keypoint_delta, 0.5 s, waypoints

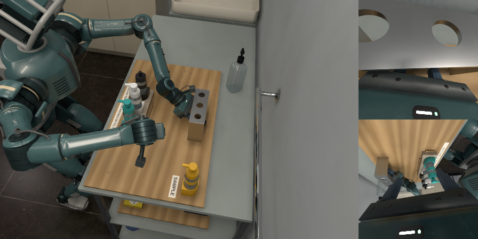R -86 770 566, -8 81 58, -99 0 -14, 90. L 122 966 790, 73 62 -30, -38 -1 -93, 42. Base. Camera 1004, 3 78 63, 100 -3 0

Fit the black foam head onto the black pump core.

R500500500 L511509496516499538485499461 B500500500
